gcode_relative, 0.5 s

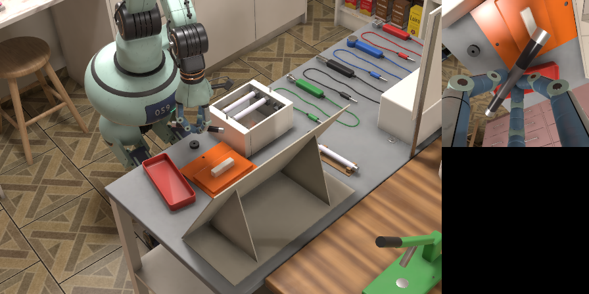R 419 -167 146, 5 -6 -100, 50 -86 8, 8, tips 0 -19 146, 5 6 144, -5 6 144. Base. Camera 1427 -917 1218, -57 47 -67, 68 73 -7

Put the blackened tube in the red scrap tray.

G91 G1 X-14.2 Y-88.4 Z-29.9 A2.7 B1.6 C-30.6 S0.0
M100 (index) 0.5 0.0 1.1
